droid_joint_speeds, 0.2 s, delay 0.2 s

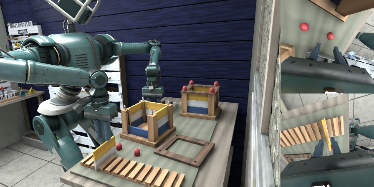R joints 97 63 -111 122 -96 75 -31, 375 -258 117, 1 0 -100, -100 -1 -1, 26. L joints 89 51 -113 121 77 -70 -12, 364 199 65, 0 0 -100, -99 -11 0, 43. Torso joints 294. Base. Camera 820 -773 451, -47 84 -27, 88 47 -6

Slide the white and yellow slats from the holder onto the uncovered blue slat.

[-0.30, -0.10, -0.10, -0.14, -0.28, -0.26, 0.05, 0.76, 0.00, 0.00, 0.00, 0.00, 0.00, 0.00, 0.00, 0.61, 0.000, 0.000, 0.000, 0.00]
